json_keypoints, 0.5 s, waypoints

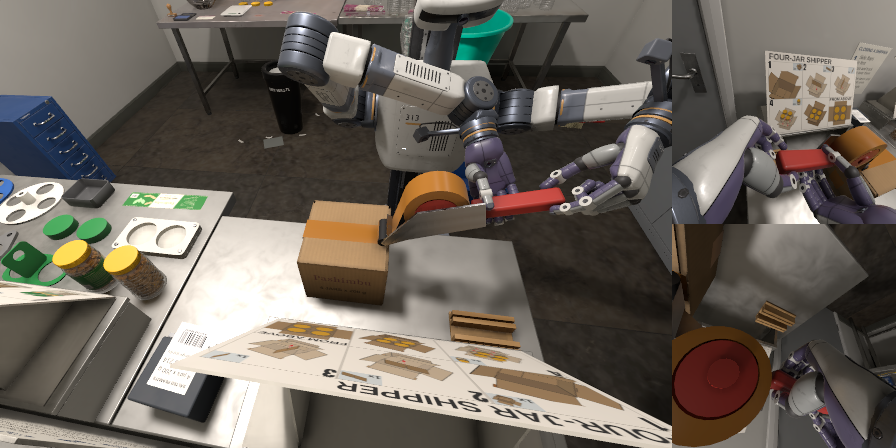R 507 73 248, 100 1 9, 8 39 -92, 17, tips 15 30 124, 21 61 124, 4 63 125, -12 64 122, -27 64 109. L 498 160 283, 0 -71 -70, -100 -1 0, 22, tips 15 -21 124, 15 -72 125, 6 -43 74, -10 -40 66, -21 -39 59. Base. Camera 882 -111 635, -63 -14 -76, -16 99 -5
{"right": {"points": [387.2, 71.5, 237.0, 505.2, 65.6, 264.8, 508.1, 79.9, 230.9], "thumb": [15.2, 30.1, 123.9], "index": [21.1, 60.9, 124.5], "middle": [4.2, 63.2, 124.8], "ring": [-12.4, 64.4, 121.7], "little": [-26.9, 64.0, 108.8]}, "left": {"points": [497.9, 245.2, 368.0, 477.2, 159.9, 283.5, 519.2, 160.2, 283.4], "thumb": [15.1, -20.9, 124.3], "index": [15.5, -72.4, 125.5], "middle": [6.1, -43.4, 74.1], "ring": [-9.6, -39.8, 66.0], "little": [-21.2, -39.0, 59.4]}, "base": [0.0, 0.0, 0.000]}

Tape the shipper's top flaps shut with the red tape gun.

{"right": {"points": [387.1, 71.4, 236.6, 505.7, 68.2, 257.6, 507.5, 77.1, 237.4], "thumb": [23.6, 62.9, 109.1], "index": [20.2, 49.4, 120.5], "middle": [4.2, 58.7, 123.3], "ring": [-12.0, 60.5, 120.8], "little": [-26.0, 60.5, 108.1]}, "left": {"points": [497.9, 245.3, 367.0, 487.5, 160.3, 282.3, 508.9, 160.4, 282.2], "thumb": [17.6, -49.8, 115.3], "index": [19.2, -41.3, 115.2], "middle": [6.1, -43.4, 71.0], "ring": [-9.6, -39.8, 63.1], "little": [-20.7, -39.0, 56.9]}, "base": [0.0, 0.1, 0.000]}
